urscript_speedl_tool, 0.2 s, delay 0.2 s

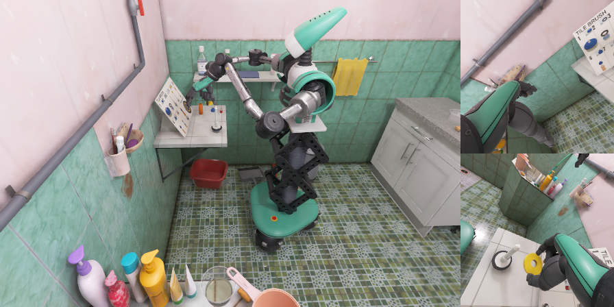R -134 639 1437, 0 100 0, -23 0 -97, 29, tips 15 16 124, 15 76 125, 6 44 69, -10 41 61, -21 40 56. L -128 465 1034, 0 100 0, 100 0 2, 96, tips 15 12 123, 21 -106 124, 4 -106 125, -13 -107 122, -28 -104 102. Base. Camera 1660, 0 59 81, 100 -1 0

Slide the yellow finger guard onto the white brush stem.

speedl(in_tool([0.033, 0.021, 0.079, 0.00, 0.02, -0.18]), a=5) # right
rq_move(218) # right
set_thumb([0.000, 0.000, 0.000]) # right
set_index([0.000, 0.000, 0.000]) # right
set_middle([0.000, 0.000, 0.000]) # right
set_ring([0.000, 0.000, 0.000]) # right
set_little([0.000, 0.000, 0.000]) # right
speedl(in_tool([0.000, 0.000, 0.000, 0.00, 0.00, 0.00]), a=5) # left
rq_move(0) # left
set_thumb([0.000, 0.000, 0.000]) # left
set_index([0.000, 0.000, 0.000]) # left
set_middle([0.000, 0.000, 0.000]) # left
set_ring([0.000, 0.000, 0.000]) # left
set_little([0.000, 0.000, 0.000]) # left
set_base([0.000, 0.000, 0.00])
